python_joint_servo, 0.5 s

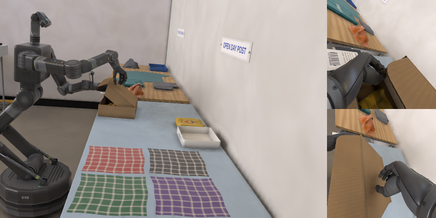R joints 90 24 -72 74 83 -72 -2, 591 -54 226, -3 -4 -100, 64 77 -5, 24, tips 15 27 124, 21 67 125, 4 66 125, -13 67 121, -28 68 109. L joints 23 19 -42 109 -45 -70 151, 566 133 140, 93 -34 -15, -35 -94 0, 0, tips 15 -37 124, 22 -51 126, 4 -52 124, -13 -48 121, -28 -49 109. Torso joints 280. Base. Camera 666 -2190 674, 12 95 -28, 99 -10 10
right.servo_j([1.568, 0.423, -1.252, 1.290, 1.456, -1.248, -0.034])
right.gripper.move(0.024)
right.move_thumb(0.015, 0.027, 0.124)
right.move_index(0.021, 0.067, 0.125)
right.move_middle(0.004, 0.066, 0.125)
right.move_ring(-0.013, 0.067, 0.121)
right.move_little(-0.028, 0.068, 0.109)
left.servo_j([0.405, 0.324, -0.739, 1.904, -0.793, -1.224, 2.629])
left.gripper.move(0.000)
left.move_thumb(0.015, -0.037, 0.124)
left.move_index(0.022, -0.051, 0.126)
left.move_middle(0.004, -0.052, 0.124)
left.move_ring(-0.013, -0.048, 0.121)
left.move_little(-0.028, -0.049, 0.109)
torso.move(0.280)
base.move(0.000, 0.000, 0.000)

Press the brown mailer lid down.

right.servo_j([1.541, 0.425, -1.256, 1.289, 1.441, -1.226, -0.042])
right.move_ring(-0.013, 0.066, 0.122)
left.servo_j([0.401, 0.332, -0.734, 1.910, -0.788, -1.220, 2.627])
left.gripper.move(0.002)
left.move_thumb(0.015, -0.036, 0.124)
left.move_index(0.023, -0.054, 0.126)
left.move_middle(0.004, -0.055, 0.124)
left.move_ring(-0.013, -0.050, 0.121)
left.move_little(-0.028, -0.052, 0.109)
